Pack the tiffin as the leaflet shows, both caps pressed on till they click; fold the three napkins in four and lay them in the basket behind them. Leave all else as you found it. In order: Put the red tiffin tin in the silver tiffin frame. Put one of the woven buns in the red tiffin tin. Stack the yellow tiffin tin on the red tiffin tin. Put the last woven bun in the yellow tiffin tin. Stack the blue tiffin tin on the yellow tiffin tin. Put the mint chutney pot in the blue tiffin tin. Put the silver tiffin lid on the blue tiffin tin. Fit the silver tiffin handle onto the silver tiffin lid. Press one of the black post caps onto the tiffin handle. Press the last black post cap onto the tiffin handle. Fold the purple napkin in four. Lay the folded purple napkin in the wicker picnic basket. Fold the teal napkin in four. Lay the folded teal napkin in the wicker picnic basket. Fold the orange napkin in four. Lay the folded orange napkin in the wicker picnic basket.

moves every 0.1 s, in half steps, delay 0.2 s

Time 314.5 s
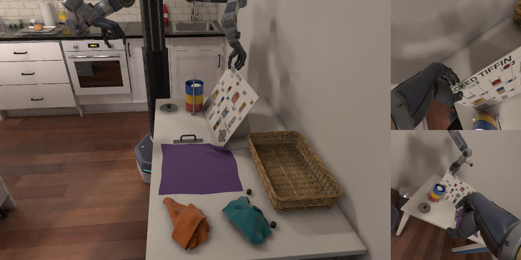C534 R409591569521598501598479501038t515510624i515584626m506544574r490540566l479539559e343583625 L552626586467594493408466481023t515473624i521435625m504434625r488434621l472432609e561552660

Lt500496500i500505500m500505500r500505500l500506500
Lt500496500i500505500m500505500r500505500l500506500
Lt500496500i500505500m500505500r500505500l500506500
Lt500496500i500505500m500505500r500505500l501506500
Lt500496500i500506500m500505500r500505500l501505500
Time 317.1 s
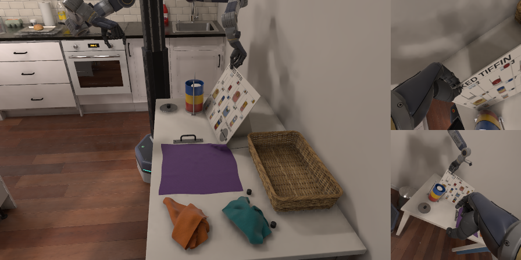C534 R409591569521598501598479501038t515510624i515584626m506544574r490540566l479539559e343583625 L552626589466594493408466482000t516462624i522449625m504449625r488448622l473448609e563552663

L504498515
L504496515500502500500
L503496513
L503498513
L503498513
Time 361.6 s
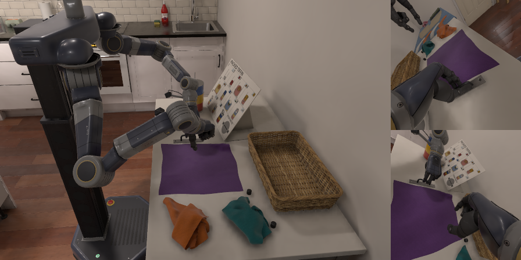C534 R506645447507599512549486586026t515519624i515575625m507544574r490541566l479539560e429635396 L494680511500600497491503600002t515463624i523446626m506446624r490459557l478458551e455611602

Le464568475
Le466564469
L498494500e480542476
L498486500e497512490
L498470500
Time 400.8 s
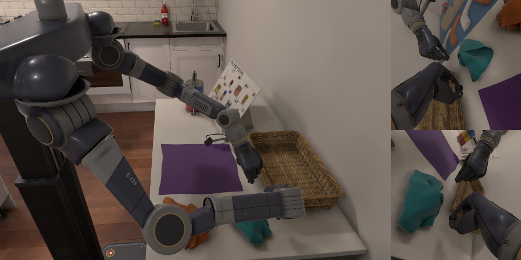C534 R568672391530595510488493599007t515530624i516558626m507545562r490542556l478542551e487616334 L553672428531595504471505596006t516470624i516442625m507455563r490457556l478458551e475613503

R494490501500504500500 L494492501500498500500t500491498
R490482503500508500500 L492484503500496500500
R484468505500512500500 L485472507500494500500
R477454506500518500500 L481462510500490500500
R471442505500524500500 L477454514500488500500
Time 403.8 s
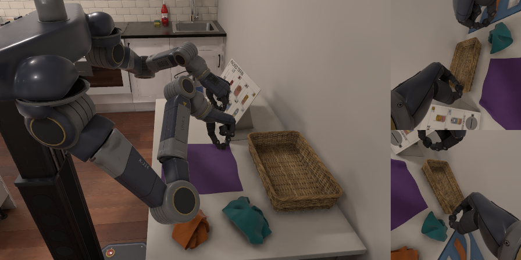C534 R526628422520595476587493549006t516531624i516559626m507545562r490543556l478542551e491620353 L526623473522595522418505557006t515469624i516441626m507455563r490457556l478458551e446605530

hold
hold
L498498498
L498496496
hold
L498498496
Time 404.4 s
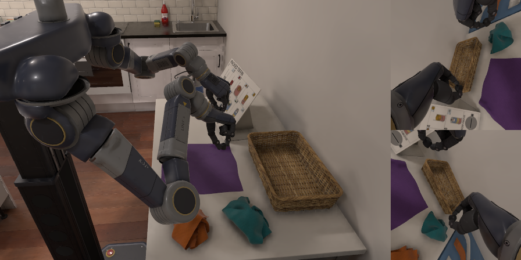C534 R526628421520595476587493549006t516530624i516559626m507545562r490543556l478542551e491620353 L526623473521595523418505556006t515469624i516441626m507455563r490457556l478458551e446606530

hold
Rt500509498
hold
B500502500
B499506500
B498513500
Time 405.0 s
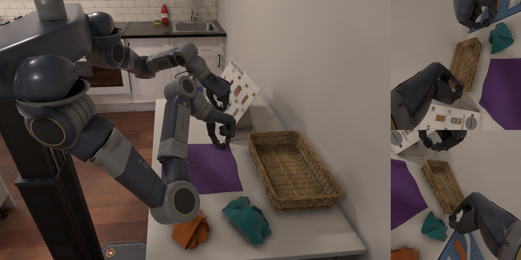C534 R526628421520595476587493549006t516530624i516558626m507545562r490543556l478542551e491620353 L527623473521595523418505556006t515469624i516441626m507455563r490457556l478458551e447605530

B497520500
B497527500
B496533500
R498500504 B495539500
B494545500
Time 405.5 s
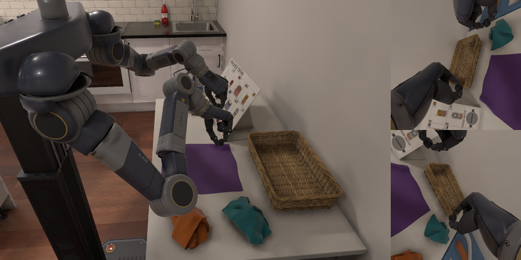C534 R524628429520595477587493549006t515530624i516558626m507545562r490543556l478542551e489620361 L525623480521595523418505556006t515469624i516441626m507455563r490457556l478458551e445605538

B494550500
R498498502 B493553499
B492557499
B492560500
B492562500
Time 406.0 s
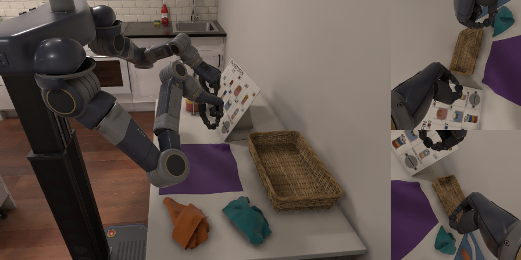C534 R519628454520595476587493549006t515530624i516558626m507545562r490543556l478542551e483620386 L519623505521595523418505557006t515469624i516441626m507455563r490457556l478458551e440605563

B492564500
B491565500
B491565500
B492564499
B492563499
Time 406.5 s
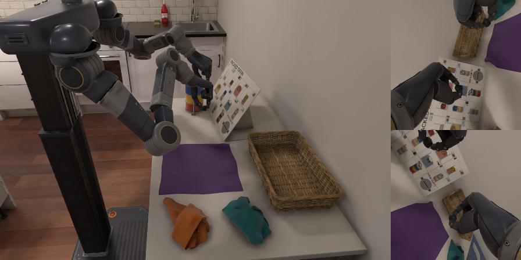C534 R511628488520595476587493549006t515530624i516558626m507545562r490543556l478542551e476620420 L512623539521595523418505557006t515469624i516441626m507455563r490457556l478458551e432605597

B492560500
Rt500509497i502491497 B492557500
B493554500
B494550500
B495545500
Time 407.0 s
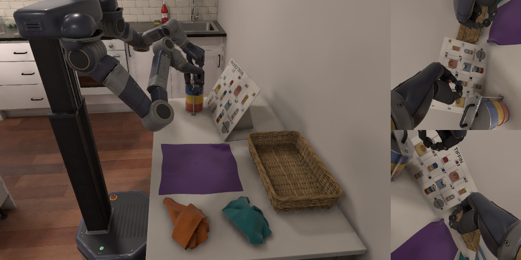C534 R504628521520595476587493549006t515530624i516558626m507545562r490543556l478542551e468620453 L505623573521595522418505557006t515469624i516441626m507455563r490457556l478458551e425605630

B495540500
B495534500
B496528500
B497522499
B498515499
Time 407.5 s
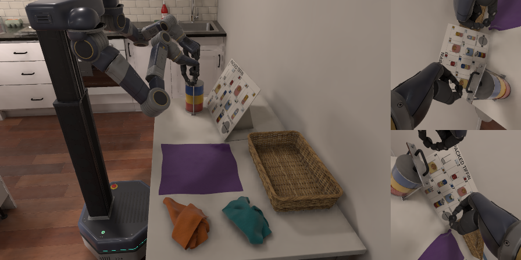C534 R499628545520595476587494549006t515530624i517558626m507545562r490543556l478542551e463620476 L500623596521595522418505557006t515469624i516441626m507455563r490457556l478458551e420605653

B499507500
hold
hold
hold
hold
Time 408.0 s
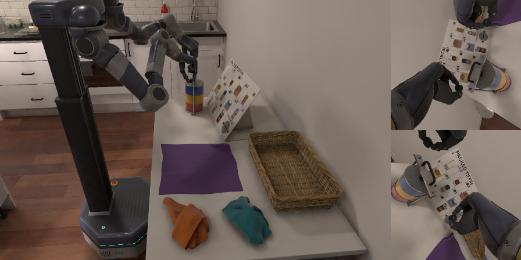C534 R497628552520595476587494548006t515530624i517558626m507545562r490543556l478542551e462620483 L498623603522595522418505557006t515469624i516441626m507455563r490457556l478458551e419605660

hold
hold
hold
hold
hold
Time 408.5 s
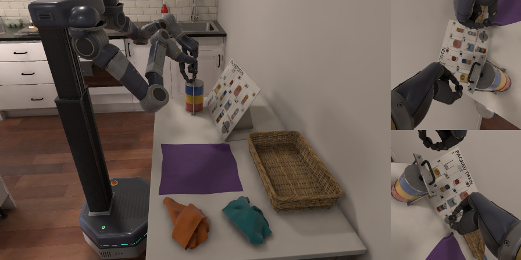C534 R497628551520595476587493548006t515530624i517558626m507545562r490543556l478542551e462620483 L498623603522595522418505557006t515469624i516441626m507455563r490457556l478458551e419605660

hold
hold
Rt502509498
hold
hold
hold
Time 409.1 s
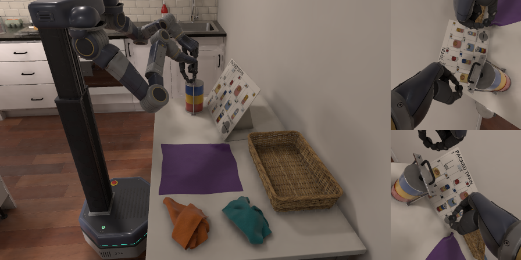C534 R497628551520595476587493548006t515530624i517558626m507545562r490543556l478542551e462620483 L498623603521595522418505557006t515469624i516441626m507455563r490457556l478458551e419605660

hold
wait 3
L498500498t502490497i502511496
L500504500
L500508500t502488497i502513496
L502510500
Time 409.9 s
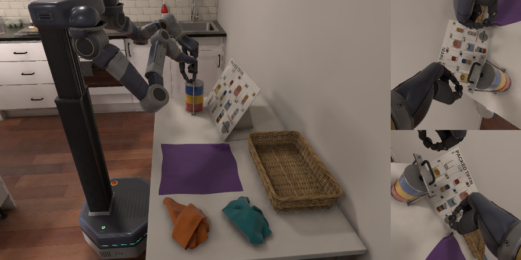C534 R497628551520595476587493548007t515530624i517558626m507545562r490543556l478542551e462620483 L498623602522595522418505557006t515469624i516441626m507455563r490457556l478458551e419605660

L504514502
L504518502
L502518502
L502516502
L502516502
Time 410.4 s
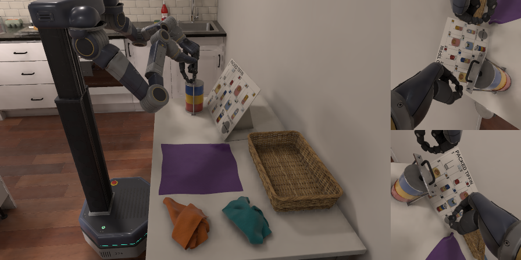C534 R497628551520595476587493548007t515530624i517558626m507545562r490543556l478542551e462620483 L500628603521595522418505557006t515470624i516442626m507455563r490457556l478458551e417607659

L502518500
L500518498
L498514498
L498508498
L498504498
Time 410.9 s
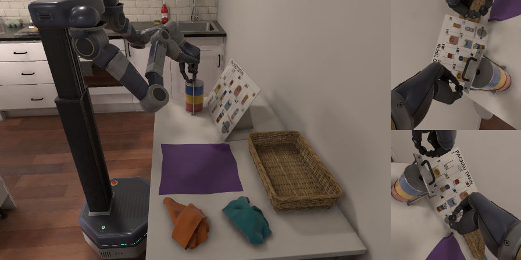C534 R497628551520595476587493548007t515530624i517558626m507545562r490543556l478542551e462620483 L501633604521595522418505557006t515470624i516442626m507455563r490457556l478458551e415610658

hold
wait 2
L498500498
L500502498
L500502498
L498502498
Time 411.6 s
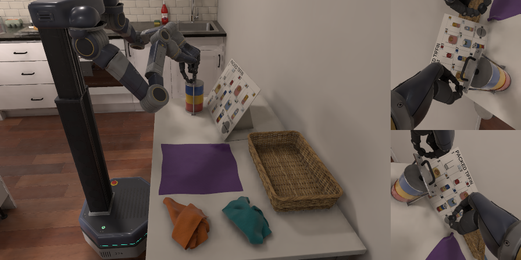C534 R497628551520595476587493548007t515530624i517558626m507545562r490543556l478542551e462620483 L501634604521595522418505557006t515470624i516442626m507455563r490457556l478458551e414611657

L498502500
L498502500
L498502498
L498502498
L498502498
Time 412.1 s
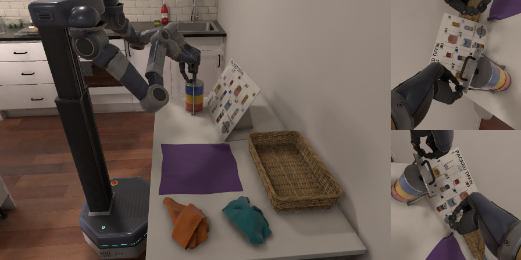C534 R497628551520595476587493548007t515530624i517558626m507545562r490543556l478542551e462620483 L501635604522595522418505557006t515470624i516442626m507455563r490457556l478458551e414612657

L498502498
L498502498
L496502498
L496502498
L498502498
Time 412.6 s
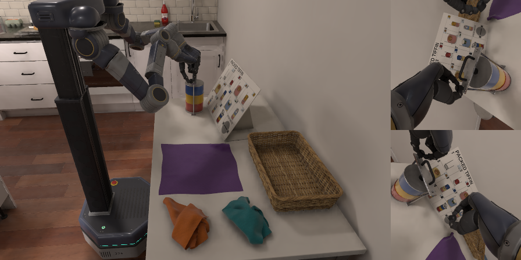C534 R497628551520595476587493548007t515530624i517558626m507545562r490543556l478542551e462620483 L501636604522595522418505557006t515470624i516442626m507455563r490457556l478458551e414612657

L498504498
hold
L498502498
L498502498
L496502498
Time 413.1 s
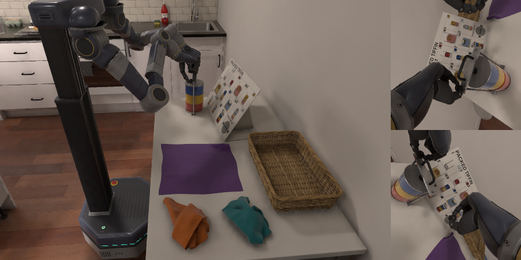C534 R497628551520595476587493548007t515530624i517558626m507545562r490543556l478542551e462620483 L501637604521595522418505557006t515469624i516442626m507455563r490457556l478458551e413613657

L496502498
Rt503509498
L496502498
L496504498t503487497i502514495
L498504498t503484495i502516493
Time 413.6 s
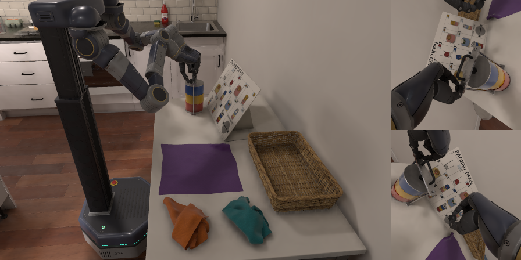C534 R497628551520595476587493548007t516530624i517558626m507545562r490543556l478542551e462620483 L501638604522595522418505557006t515469624i516442626m507455563r490457556l478458551e413613656

L498504498t504482494i503519492
Rt500509497 L498506498t504479493i504521491
Lt504477492i504523490
L498498498t505474491i505525489
hold
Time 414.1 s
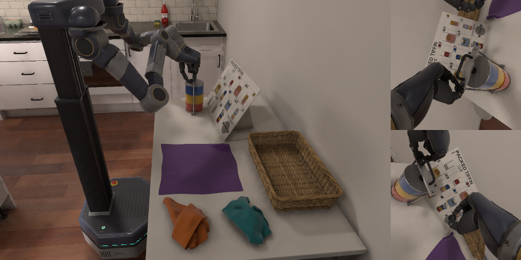C534 R497628551520595476587493548007t517530624i517558626m507545562r490543556l478542551e462620483 L501638604522595522418505557005t514469624i516442625m507455563r490457556l478458551e413613656

hold
hold
hold
hold
L496502498
L496506498
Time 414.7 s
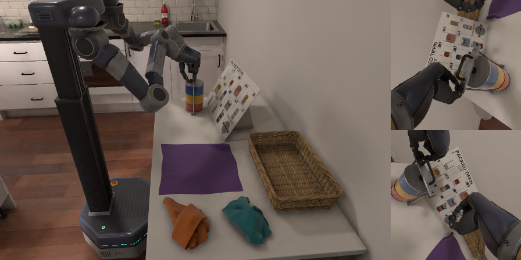C534 R497628551520595476587493548007t517530624i517558626m507545562r490543556l478542551e462620483 L501638604522595522418505557005t514469624i516442625m507455563r490457556l478458551e413613656

L498510498
L498512498
Rt499509498 L496512498
L496512498
L496512498
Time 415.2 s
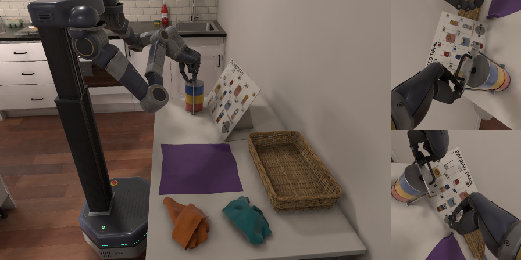C534 R497628551520595476587493548007t517530624i517558626m507545562r490543556l478542551e462620483 L501639604522595523418506557005t514468624i516442625m507455563r490457556l478458551e412614656

L498514498
hold
L498514498
hold
L498514500
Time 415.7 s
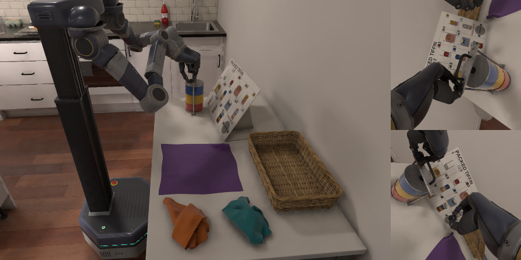C534 R497628551520595476587493548007t515530624i517558626m507545562r490543556l478542551e462620483 L501639604522595523418506557004t514468624i516443625m507455563r490457556l478458551e412614656

hold
hold
L498500500500500500500
Rt502509498 L498504500
L498508500500500502500
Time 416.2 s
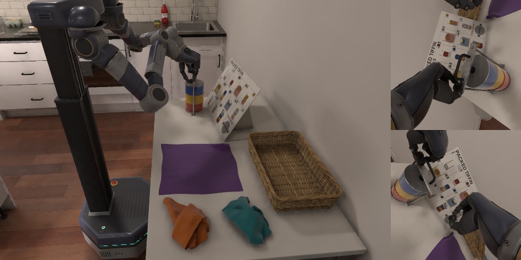C534 R497628551520595476587493548007t515530624i517558626m507545562r490543556l478542551e462620483 L501640604522595523418506557004t514468624i516443625m507455563r490457556l478458551e412614656

hold
L498504500
L498502500
hold
L496502500
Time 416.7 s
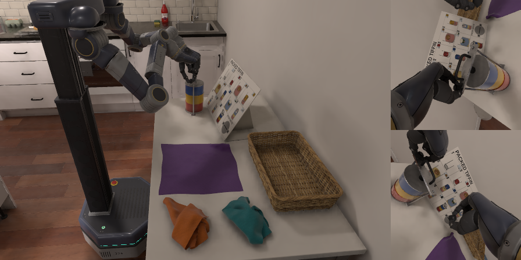C534 R497628551520595476587493548007t516530624i517558626m507545562r490543556l478542551e462620483 L501639604522595523418505557004t514468624i516443625m507455563r490457556l478458551e412614656

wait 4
L498500500
L498498500
L496496500
L496494498t505479492i504521491
Lt504486496i503514495
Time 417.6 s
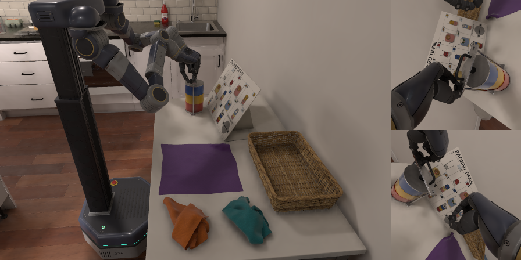C534 R497628551520595476587493548007t516530624i517558626m507545562r490543556l478542551e462620483 L501639604522595522418505557004t515468624i516443625m507455563r490457556l478458551e412614656

L498494498t503488496i502512495
Lt503485495i503515494
Lt502482494i502518493
Lt502479493i503520492
Lt503477491i504522490
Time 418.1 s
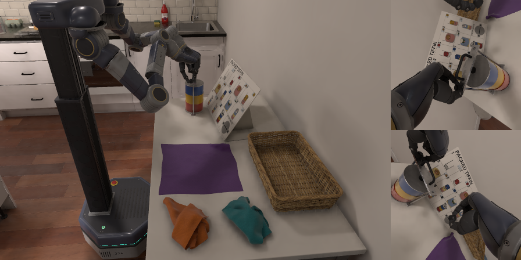C534 R497628551520595476587493548007t516530624i517558626m507545562r490543556l478542551e462620483 L501639604521595522418505557005t516469624i517443625m507455563r490457556l478458551e412614656

Lt503474490i504524489
Li505524489
hold
L496498498
L496500498t502481493i503518492
